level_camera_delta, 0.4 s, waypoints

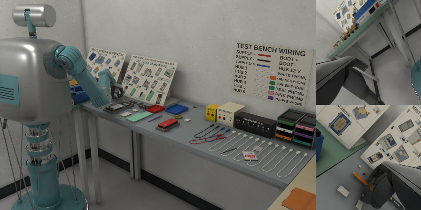R -283 740 2068, 1 100 0, 67 -1 74, 5, tips 18 33 106, 18 62 108, 6 43 74. L -931 823 1856, 0 100 0, -44 0 -90, 96, tips 15 12 123, 21 -106 124, 4 -106 125. Base. Camera 1543, 0 36 93, 100 1 0

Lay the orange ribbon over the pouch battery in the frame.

R500500500500500500495t500504500i501492500m500500500 B500500500
